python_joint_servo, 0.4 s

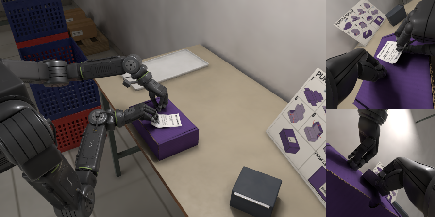R joints 7 0 -40 101 -80 -73 68, 525 -92 105, 66 -45 -60, 55 -25 79, 0, tips 13 36 104, 18 43 105, 2 42 105, -8 36 99, -23 40 92. L joints 58 12 -57 68 71 -61 -22, 586 -50 90, -5 -13 -99, -44 89 -9, 0, tips 12 -38 104, 18 -42 105, 4 -41 104, -10 -42 102, -23 -44 92. Torso joints 721. Base. Camera -29 -762 802, 53 59 -60, 73 -68 -3
right.servo_j([0.130, -0.008, -0.705, 1.758, -1.396, -1.273, 1.179])
right.gripper.move(0.000)
right.move_thumb(0.013, 0.036, 0.104)
right.move_index(0.018, 0.043, 0.105)
right.move_middle(0.002, 0.042, 0.105)
right.move_ring(-0.008, 0.036, 0.099)
right.move_little(-0.023, 0.040, 0.092)
left.servo_j([1.005, 0.206, -0.992, 1.189, 1.240, -1.057, -0.385])
left.gripper.move(0.000)
left.move_thumb(0.012, -0.038, 0.104)
left.move_index(0.018, -0.042, 0.105)
left.move_middle(0.004, -0.041, 0.104)
left.move_ring(-0.010, -0.042, 0.102)
left.move_little(-0.023, -0.044, 0.092)
torso.move(0.721)
base.move(0.000, 0.000, 0.000)

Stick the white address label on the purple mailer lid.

right.servo_j([0.143, -0.012, -0.691, 1.784, -1.374, -1.268, 1.138])
right.move_thumb(0.014, 0.060, 0.091)
right.move_index(0.015, 0.022, 0.092)
right.move_middle(0.004, 0.032, 0.100)
right.move_ring(-0.010, 0.040, 0.100)
left.servo_j([0.996, 0.201, -0.996, 1.169, 1.241, -1.051, -0.397])
left.move_thumb(0.014, -0.047, 0.101)
left.move_index(0.017, -0.036, 0.103)
left.move_middle(0.004, -0.038, 0.104)
